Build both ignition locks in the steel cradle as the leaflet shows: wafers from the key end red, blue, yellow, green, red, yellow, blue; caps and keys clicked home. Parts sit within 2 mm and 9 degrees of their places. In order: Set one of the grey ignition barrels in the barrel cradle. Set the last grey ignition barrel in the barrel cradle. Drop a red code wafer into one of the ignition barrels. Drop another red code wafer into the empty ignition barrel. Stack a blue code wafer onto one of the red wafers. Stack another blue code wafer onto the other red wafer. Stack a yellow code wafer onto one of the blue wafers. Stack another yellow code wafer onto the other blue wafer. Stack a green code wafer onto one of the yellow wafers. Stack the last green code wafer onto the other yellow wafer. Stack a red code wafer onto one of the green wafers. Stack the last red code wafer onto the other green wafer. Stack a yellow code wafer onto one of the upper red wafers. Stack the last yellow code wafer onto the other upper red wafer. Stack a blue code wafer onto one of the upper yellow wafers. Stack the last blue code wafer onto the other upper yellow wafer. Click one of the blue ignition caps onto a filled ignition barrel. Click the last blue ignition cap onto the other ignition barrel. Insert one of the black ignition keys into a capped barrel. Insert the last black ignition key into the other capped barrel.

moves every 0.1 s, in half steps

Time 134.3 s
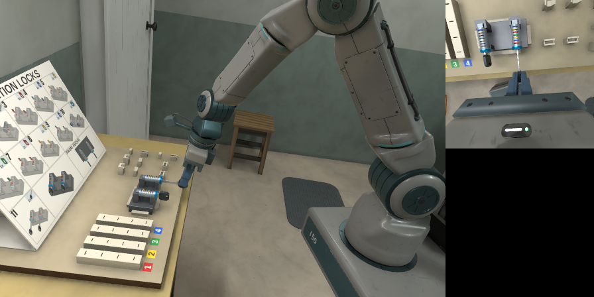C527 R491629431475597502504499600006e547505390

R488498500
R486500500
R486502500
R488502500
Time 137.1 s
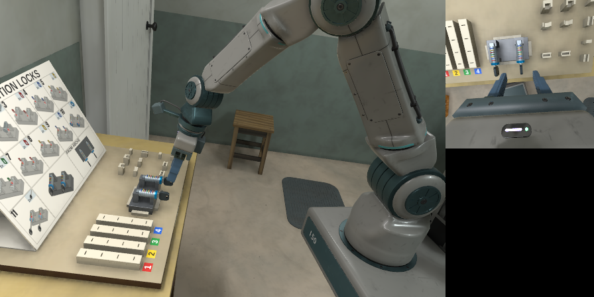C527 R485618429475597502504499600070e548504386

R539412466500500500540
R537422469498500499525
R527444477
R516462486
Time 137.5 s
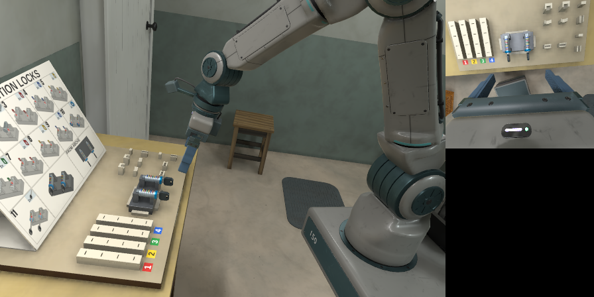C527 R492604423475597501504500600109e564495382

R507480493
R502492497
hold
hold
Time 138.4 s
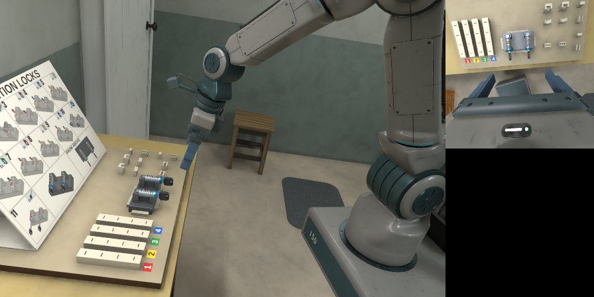C527 R493602423476597501504500600109e566494382

done
